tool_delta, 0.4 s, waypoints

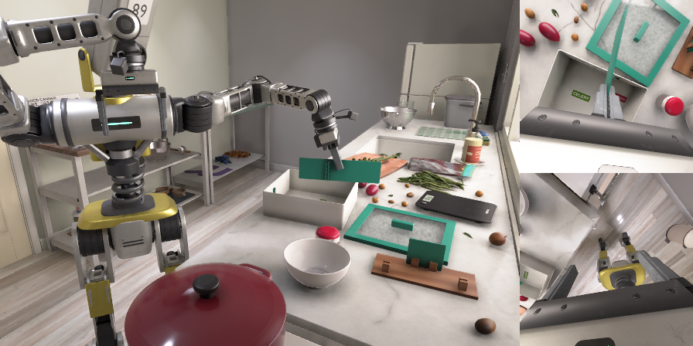R -276 161 778, 0 100 0, -93 0 -37, 110. L 246 340 1053, 36 93 -7, -22 1 -97, 2. Base. Camera 504, 0 33 95, 100 0 0

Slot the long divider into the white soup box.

R500500500500500500500 L416509481491499520498 B500500500
